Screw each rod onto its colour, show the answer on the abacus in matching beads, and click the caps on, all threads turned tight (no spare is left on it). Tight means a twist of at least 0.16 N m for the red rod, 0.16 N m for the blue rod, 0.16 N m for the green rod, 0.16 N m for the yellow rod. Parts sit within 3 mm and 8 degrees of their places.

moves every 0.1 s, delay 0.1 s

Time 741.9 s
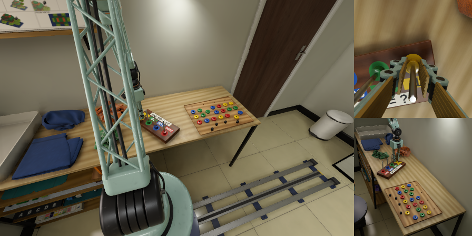C544 R431667429500600500456500590026e444477376 E392544

R501500500500542500500
R501500500500542500500
R501500500500543500500
R501500500500543500500
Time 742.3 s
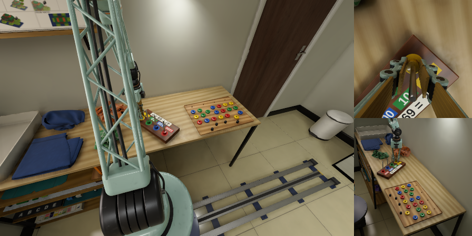C544 R431667429500600500517500599026e445478376 E392544

R501500499500542500500
R501500499500542500500
R501500499500543500500
R501500499499543499500
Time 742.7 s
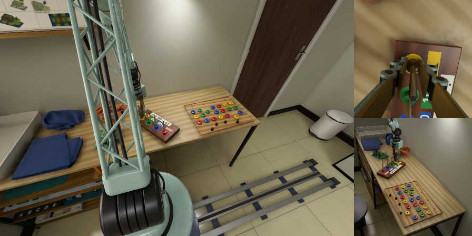C544 R431667429500600500571500570026e445477376 E392544

R501500499499542500500
R500500499500542500500
R501500499500542500500
R500500499499543500500
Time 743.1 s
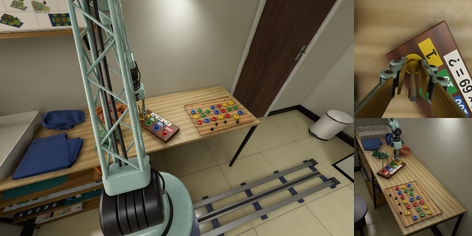C544 R431667430500600501599500515026e444477376 E392544

R501500500499543500500
R500500499500542500500
R501500499500542500500
R500500499500543500500
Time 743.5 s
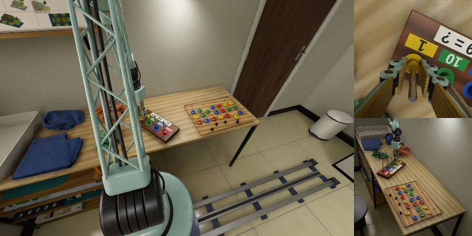C544 R431667429500600500589500455026e445478376 E392544

R500500500500543500500
R500500499500543500500
R500500500499543500500
R500500500499543500500
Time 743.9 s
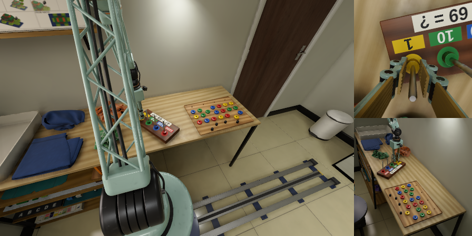C544 R431667429500600500545500411026e444477376 E392544

R500500500500542500500
R500500499501542500500
R500500500500542500500
R500500500500543500500
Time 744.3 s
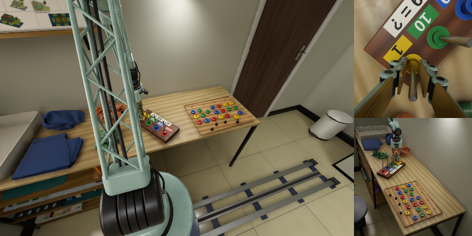C544 R431667429500600500484500401026e444478376 E392544

R500500500500543500500
R500500500500542500500
R500500500500542500500
R500500500500537500510
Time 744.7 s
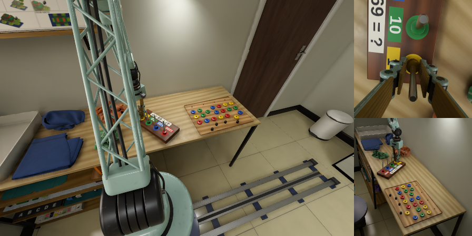C544 R431667429500600500430500429026e444478377 E392544

R500500500500522500508
hold
hold
hold
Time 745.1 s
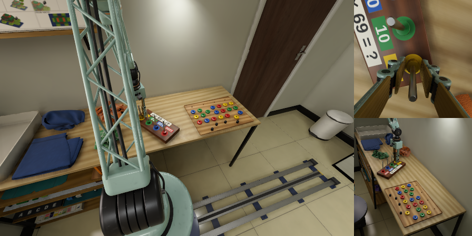C544 R431667429500600500413500451034e444478377 E392544

hold
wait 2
R500500500500483500500
R500500500500466500500
R500500500500458500500
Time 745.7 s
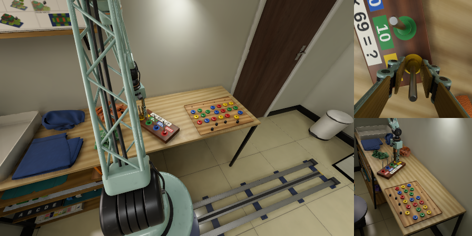C544 R431667429500600500418500443035e444478377 E392544

R500500500500458500500
R500500500500458500500
R500500500500458500500
R500500500500458500500
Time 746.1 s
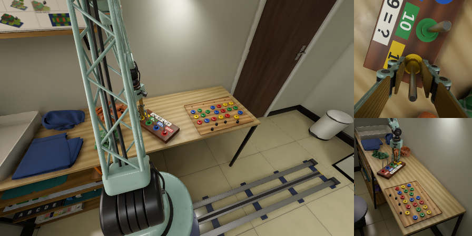C544 R431667429500600500466500406035e444478376 E392544

R500500500500458500500
R500500500500458500500
R500500500499458500500
R500500500499459500500
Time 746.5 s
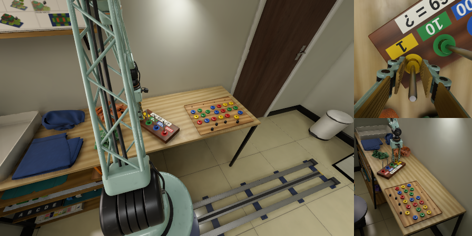C544 R431667429500600500527500404035e444478376 E392544

R500500500500459500500
R500500500500458500500
R500500500500458500500
R500500500500458500500
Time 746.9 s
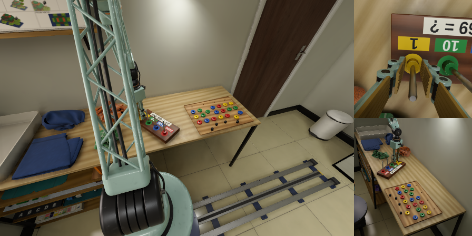C544 R431667429500600500577500437035e444478377 E392544

R500500500500458500500
R500500500500460500500
R500500500500466500500
R500500500500474500465
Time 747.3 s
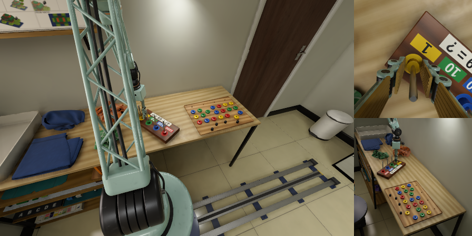C544 R431667429500600500600500493035e444478377 E392544

R500500500500482500500
R500500500500489500500
hold
hold
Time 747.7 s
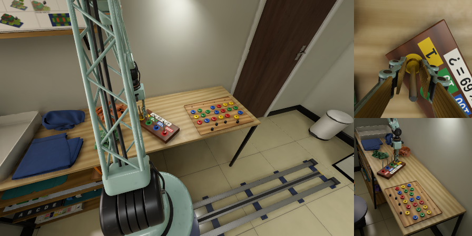C544 R431667429500600500598500522027e444478377 E392544

hold
hold
R500500500500517500500
R500500500500534500500
R500500500500542500500
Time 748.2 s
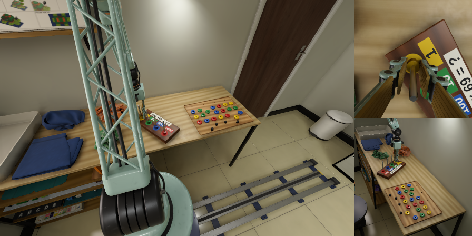C544 R431667429500600500599500514027e444478377 E392544

R500500500500542500500
R500500500500542500500
R500500500500542500500
R501500500500542500500
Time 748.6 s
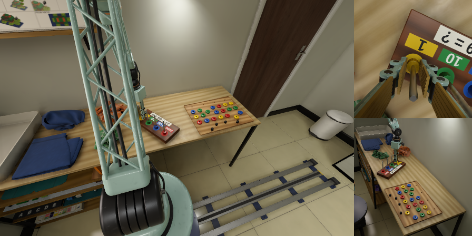C544 R431667429500600500589500454027e444478377 E392544

R501500500500543500500
R501500500500543500500
R500500500500542500500
R501500500500542500500
